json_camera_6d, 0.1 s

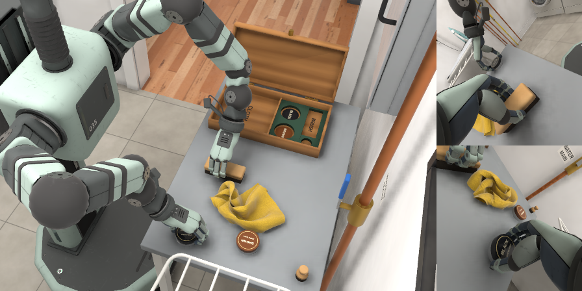R -73 212 1143, -1 63 78, 98 16 -12, 53, tips 13 3 105, 18 69 105, 3 69 105, -10 65 102. L 2 53 1252, 0 61 79, 36 -74 57, 37, tips 13 -12 105, 18 -62 105, 3 -62 105, -10 -61 102. Base. Camera 1049, 1 -62 -78
{"right": {"position": [-0.073, 0.212, 1.143], "rotation": [0.195, -0.763, 0.616, 0.981, 0.156, -0.118], "gripper": 0.053, "thumb": [0.013, 0.003, 0.105], "index": [0.018, 0.069, 0.105], "middle": [0.003, 0.069, 0.105], "ring": [-0.010, 0.065, 0.102]}, "left": {"position": [0.002, 0.053, 1.252], "rotation": [-0.931, -0.290, 0.220, 0.364, -0.736, 0.571], "gripper": 0.037, "thumb": [0.013, -0.012, 0.105], "index": [0.018, -0.062, 0.105], "middle": [0.003, -0.062, 0.105], "ring": [-0.010, -0.061, 0.102]}, "base": [0.000, 0.000, 0.000]}

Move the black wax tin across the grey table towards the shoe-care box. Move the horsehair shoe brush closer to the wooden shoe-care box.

{"right": {"position": [-0.073, 0.211, 1.142], "rotation": [0.196, -0.763, 0.616, 0.981, 0.156, -0.118], "gripper": 0.036, "thumb": [0.014, 0.022, 0.104], "index": [0.018, 0.059, 0.104], "middle": [0.003, 0.065, 0.105], "ring": [-0.010, 0.065, 0.102]}, "left": {"position": [0.002, 0.052, 1.251], "rotation": [-0.931, -0.290, 0.220, 0.364, -0.736, 0.571], "gripper": 0.020, "thumb": [0.014, -0.031, 0.101], "index": [0.018, -0.054, 0.103], "middle": [0.003, -0.057, 0.104], "ring": [-0.010, -0.059, 0.102]}, "base": [0.000, 0.000, 0.000]}
